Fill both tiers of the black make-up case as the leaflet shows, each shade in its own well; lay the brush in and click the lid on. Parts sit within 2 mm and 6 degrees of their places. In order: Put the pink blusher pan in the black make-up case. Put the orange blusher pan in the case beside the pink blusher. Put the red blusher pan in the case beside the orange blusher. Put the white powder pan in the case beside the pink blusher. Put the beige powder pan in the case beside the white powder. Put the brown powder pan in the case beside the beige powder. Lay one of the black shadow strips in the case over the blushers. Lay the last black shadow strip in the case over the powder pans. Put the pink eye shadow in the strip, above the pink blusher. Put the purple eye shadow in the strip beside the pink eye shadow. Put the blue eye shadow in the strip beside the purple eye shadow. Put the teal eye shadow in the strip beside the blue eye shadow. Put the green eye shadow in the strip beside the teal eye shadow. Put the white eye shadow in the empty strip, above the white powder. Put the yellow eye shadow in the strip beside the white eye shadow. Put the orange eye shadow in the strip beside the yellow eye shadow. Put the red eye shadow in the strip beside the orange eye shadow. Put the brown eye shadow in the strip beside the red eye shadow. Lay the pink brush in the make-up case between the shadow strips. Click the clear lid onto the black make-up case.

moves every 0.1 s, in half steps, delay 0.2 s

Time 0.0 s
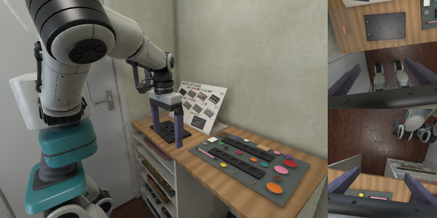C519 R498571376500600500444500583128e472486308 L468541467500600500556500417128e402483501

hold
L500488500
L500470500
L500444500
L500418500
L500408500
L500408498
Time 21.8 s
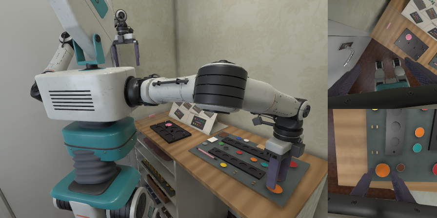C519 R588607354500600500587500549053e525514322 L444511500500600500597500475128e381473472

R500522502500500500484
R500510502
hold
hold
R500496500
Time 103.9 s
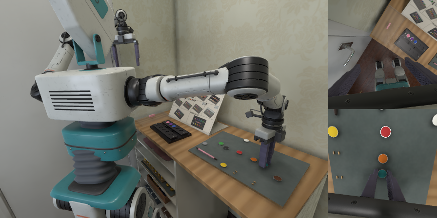C519 R598613384500600500587500549025e546513340 L444511500500600500597500475128e381474472

R453448551
R433466572
R420484584
R415494589e519508520
R413498591e528518528
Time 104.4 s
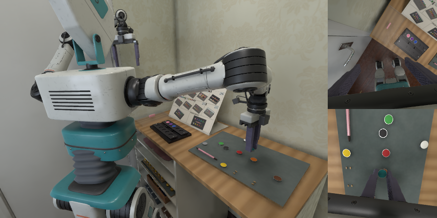C519 R588601395500600500587500549025e544509339 L444511499500600500597500475128e381474472

R414500593e534522539
R413502591e539528550
R415500591e542534564
R415500591e544544570
R413500591
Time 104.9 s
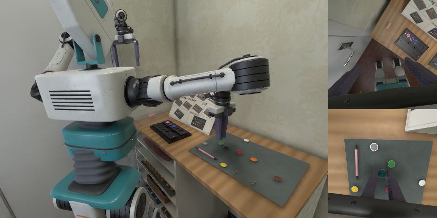C519 R562600423500600499587500549025e553514349 L444511500500600500597500475128e381473472

R413500591
R413502591
R415500591
R415500591
R415502589
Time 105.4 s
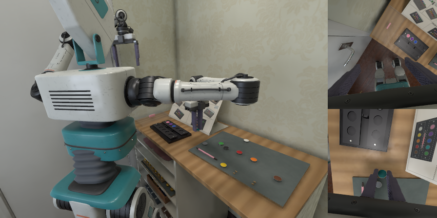C519 R538600448500600499587500549025e564529375 L444511500500600500597500475128e381473472

R418506586e480542618
R428512575
R451518551
R474524527502500501500
R490516511
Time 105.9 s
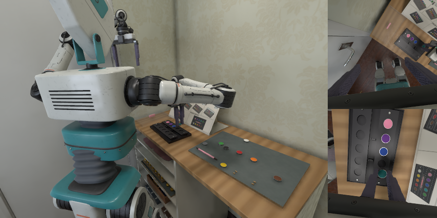C519 R517602471500600499587500549025e560544409 L444511500500600500597500475128e381473472

hold
R500500500
hold
R500502500
R500510500
R502518500
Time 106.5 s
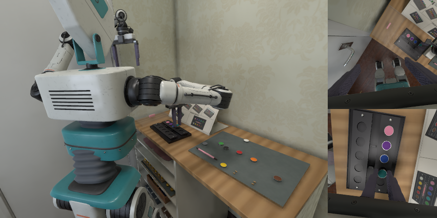C519 R515605473500600500587500549025e558546413 L444511500500600500597500475128e381473472

R502520500
R500518500
R500514500
R500512500
hold
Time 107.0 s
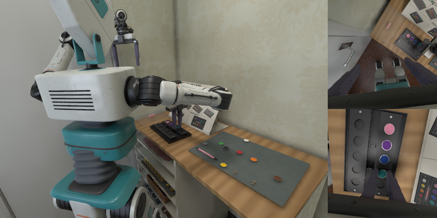C519 R515609473500600500587500549025e558548412 L444511500500600500597500475128e381473472

hold
hold
R500502500500500500510
R500502500500500500507
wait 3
R500500500
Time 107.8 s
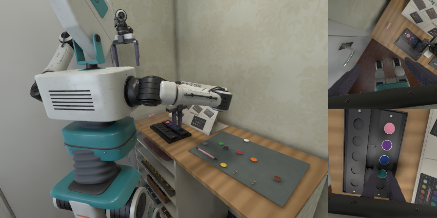C519 R515610473500600500587500549030e558548412 L444511499500600500597500475128e381473472

R500490500
R501472498
R517460486
R539458468
R564468449
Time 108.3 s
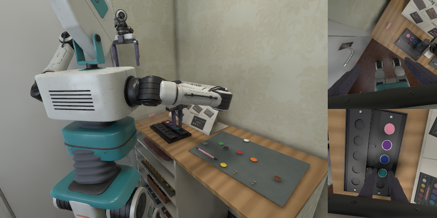C519 R515609473500600500587500549032e558547412 L444511500500600500597500475128e381473472

R579482435
R585492428
R587496427
R587498427
R587500427
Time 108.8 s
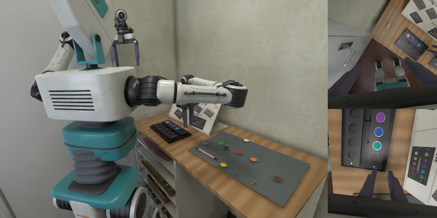C519 R530601460500600501587500549032e564537390 L444511500500600500597500475128e381473472

R587502427
R587504427
R582508432e477464438
R572516441
R552524459
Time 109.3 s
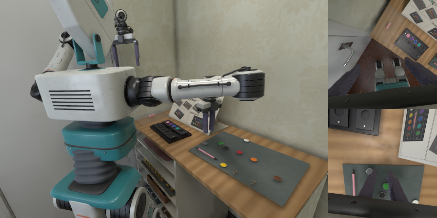C519 R554601440499600501587500549032e560521363 L444511499500600500597500475128e381473472

R526528479
R508524492
hold
R500502500
hold
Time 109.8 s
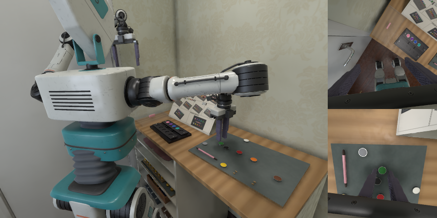C519 R568607428499600500587500549032e557518357 L444511500500600500597500475128e381474472

hold
R498518500
R498534500
R500532500
R500520500500500500484
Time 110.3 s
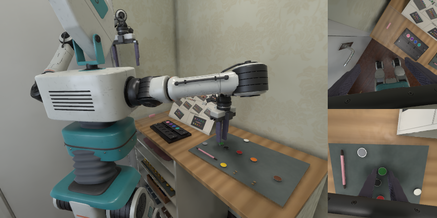C519 R568610428500600500587500549032e558518357 L444511499500600500597500475128e381474472

R500510500
hold
hold
hold
hold
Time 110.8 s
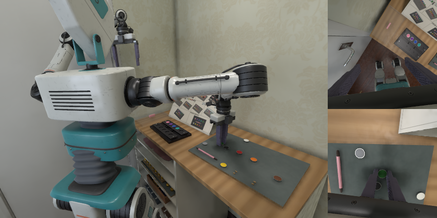C519 R568614428500600500587500549025e558519359 L444511500500600500597500475128e381474472

R500496500
R498478500
R493458506
R474448519
R451450537
R427464555
R411480567
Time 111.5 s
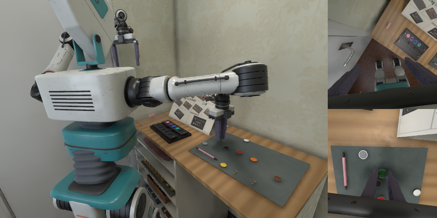C519 R566606430500600501587500549025e558518358 L444511499500600500597500475128e381474472

R406492570
R404498571
R404502571e513554602
R406504568e500552611
R413506565e492550603
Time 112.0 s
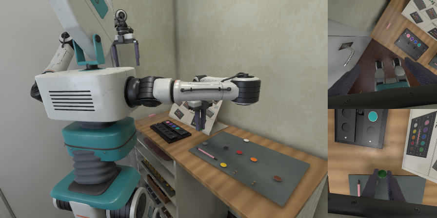C519 R542600448500600500587500549025e564531376 L444511499500600500597500475128e381474472

R425514553e486540588
R451518537
R476522518
R491516506
hold
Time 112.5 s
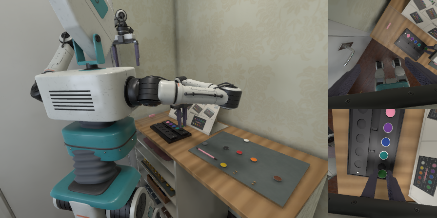C519 R521603464500600499587500549025e562542402 L444511500500600500597500475128e381473472

R500500500
hold
hold
R500508500
R500518500
R500520500
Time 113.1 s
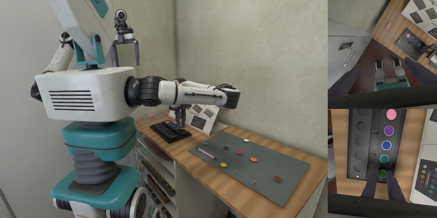C519 R520605465500600500587500549025e562543403 L444511500500600500597500475128e381473472

R500518500
R500514500
R500512500
R500508500
hold
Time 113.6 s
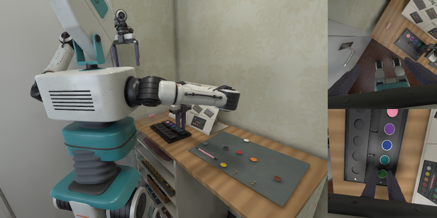C519 R520610465500600500587500549025e562545402 L444511500500600500597500475128e381474472

hold
R500500500500500500510
R500500500500500500507
hold
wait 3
R502490500
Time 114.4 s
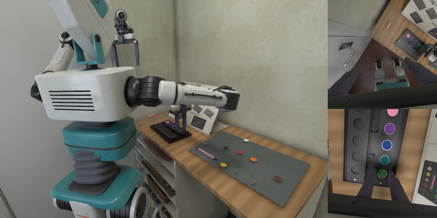C519 R520610465500600500587500549034e561545402 L444511499500600500597500475128e381473472

R504470499
R525458492
R556458478
R583468467
R602484461
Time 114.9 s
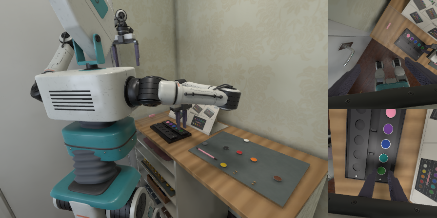C519 R522605464500600500587500549032e562543400 L444511500500600500597500475128e381473472

R611494456
R613498456
R613500458
R613500458
R613500456
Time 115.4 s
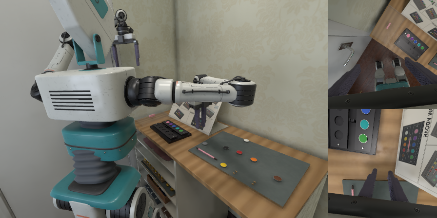C519 R550600453499600500587501549032e564532379 L444511499500600500597500475128e381474472

R613500456
R611500456
R611502456
R605508460
R596516464
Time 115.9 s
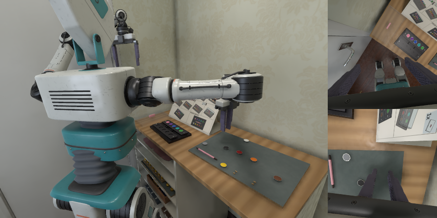C519 R581600440499600500587501549032e562525368 L444511499500600500597500475128e381474472

R569524473
R535532485
R514528497
hold
hold
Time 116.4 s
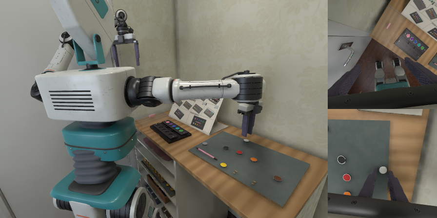C519 R603605432499600500587501549032e562526370 L444511499500600500597500475128e381473472

hold
hold
R498518500
R498534500
R498532500
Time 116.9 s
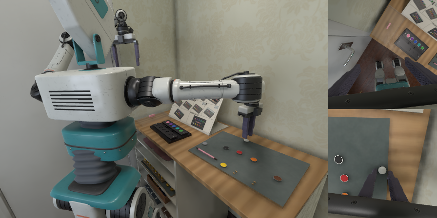C519 R603607432500600500587500549032e563527370 L444511500500600500597500475128e381473472

R500520500500500500484
R500510500
hold
hold
hold
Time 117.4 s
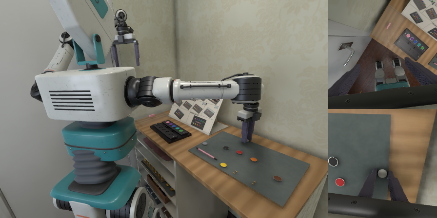C519 R603613432500600500587500549032e563528371 L444511500500600500597500475128e381473472

hold
R500496500
R498478500
R493456504
R466446512
R435448522
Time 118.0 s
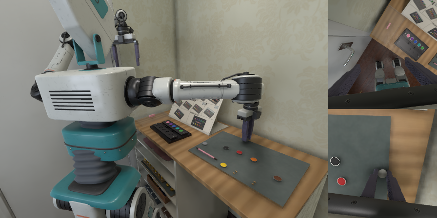C519 R603610432500600500587500549025e563527371 L444511500500600500597500475128e381474472

R409464531
R392482537
R384494539
R382500539
R382502539
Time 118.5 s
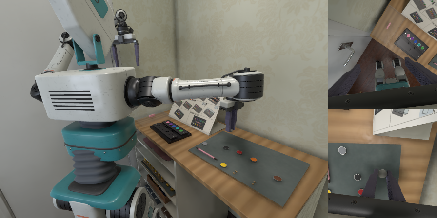C519 R583600439501600500587499549025e562524367 L444511499500600500597500475128e381474472

R382500541
R383500543
R385500545e510536566
R388502548
R390500554
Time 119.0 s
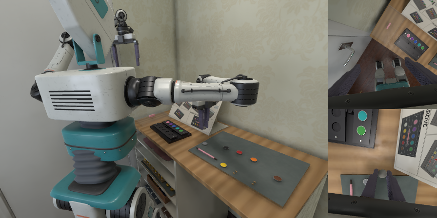C519 R548600451500600500587500549025e564531376 L444511499500600500597500475128e381473472

R390502556
R393500561
R394500565
R395500567
R397500566
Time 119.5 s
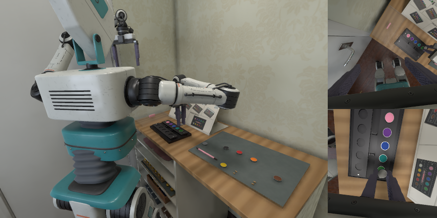C519 R517600468500600500587500549025e562543404 L444511499500600500597500475128e381473472

R399502566e443502603
R402506563e440488593
R415510556e442496574
R442518539
R470524522
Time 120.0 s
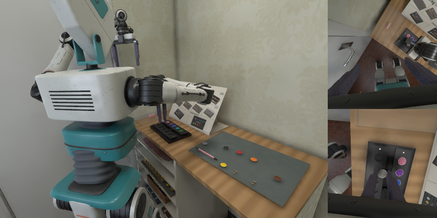C519 R492601484501600499587500549025e546547435 L444511500500600500597500475128e381474472

R489518507
hold
hold
hold
R500508500
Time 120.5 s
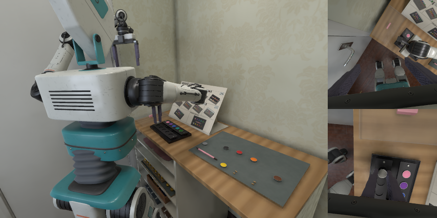C519 R484605490500600500587500549025e540549441 L444511499500600500597500475128e381473472

R500518500
R500520500
R502518500
R500516500
R500512500
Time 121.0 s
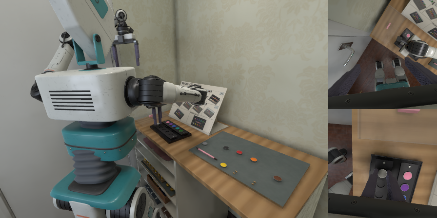C519 R483608490500600500587500549025e540550441 L444511500500600500597500475128e381473472

R500506500
hold
hold
R500500500500500500510
R500500500500500500508
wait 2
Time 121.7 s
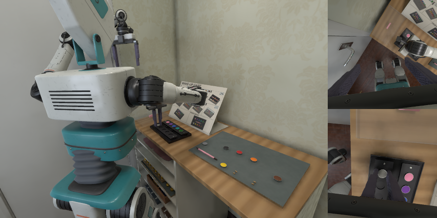C519 R484610490500600500587500549025e539551440 L444511500500600500597500475128e381473472

R502490500
R503470497
R519458483
R542458461
R564468441
